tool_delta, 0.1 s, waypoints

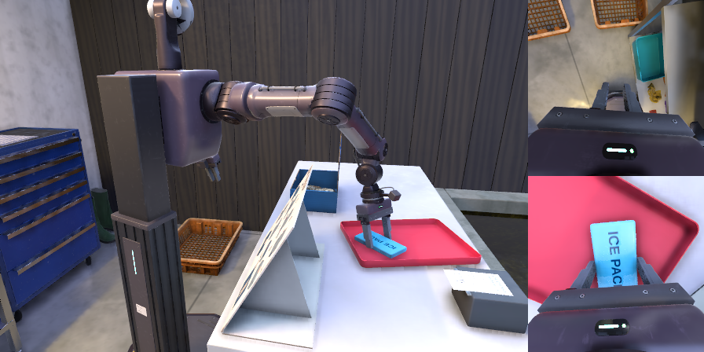R 344 520 932, 15 96 -23, -83 0 -55, 75. L -239 513 1529, 27 95 13, 85 -17 -50, 26. Base. Camera 1342, -1 31 95, 100 2 0

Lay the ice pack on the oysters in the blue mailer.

R500500500500500499460 L500500500500500500500 B500500500
